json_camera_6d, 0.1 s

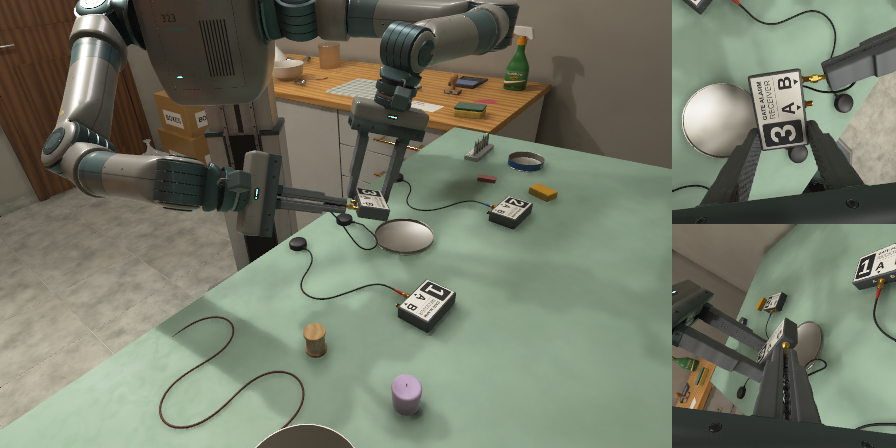R 3 -33 726, 88 10 45, -13 99 3, 3. L 61 -59 790, -21 87 45, -97 -13 -19, 54. Camera 486, -6 -84 -54
{"right": {"position": [0.003, -0.033, 0.726], "rotation": [0.447, 0.084, -0.890, -0.129, 0.991, 0.029], "gripper": 0.003}, "left": {"position": [0.061, -0.059, 0.790], "rotation": [0.107, 0.476, -0.873, -0.972, -0.134, -0.192], "gripper": 0.054}}

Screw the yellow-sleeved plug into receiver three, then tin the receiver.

{"right": {"position": [0.000, -0.032, 0.727], "rotation": [0.447, 0.084, -0.891, -0.129, 0.991, 0.029], "gripper": 0.000}, "left": {"position": [0.059, -0.059, 0.789], "rotation": [0.095, 0.473, -0.876, -0.972, -0.147, -0.185], "gripper": 0.040}}
